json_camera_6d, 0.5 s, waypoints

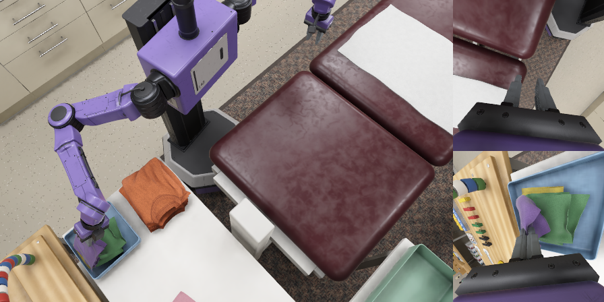R -457 300 1133, -33 66 68, 65 -36 66, 4. L 352 -456 1362, 4 40 92, -80 -54 27, 30. Base. Camera 2024, -4 -40 -92
{"right": {"position": [-0.457, 0.300, 1.133], "rotation": [-0.683, -0.662, 0.310, 0.654, -0.364, 0.664], "gripper": 0.004}, "left": {"position": [0.352, -0.456, 1.362], "rotation": [-0.601, 0.744, -0.293, -0.798, -0.538, 0.270], "gripper": 0.030}, "base": [0.000, 0.000, 0.000]}

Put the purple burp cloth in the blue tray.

{"right": {"position": [-0.427, 0.289, 1.177], "rotation": [-0.682, -0.659, 0.317, 0.631, -0.312, 0.710], "gripper": 0.000}, "left": {"position": [0.352, -0.456, 1.362], "rotation": [-0.601, 0.744, -0.294, -0.798, -0.538, 0.270], "gripper": 0.030}, "base": [0.000, 0.000, 0.000]}
